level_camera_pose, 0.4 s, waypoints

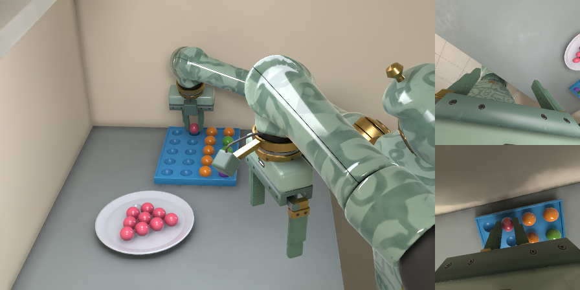R -73 771 1322, 2 96 26, 100 0 -7, 25. L 74 531 637, 0 100 0, -36 0 93, 110. Base. Camera 813, -1 53 85, 100 1 0
R482693580502596526600500493025 L518633409500600500464500593110 B500500500

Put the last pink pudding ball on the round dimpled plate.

R477683565499596526600500505023 L519633409
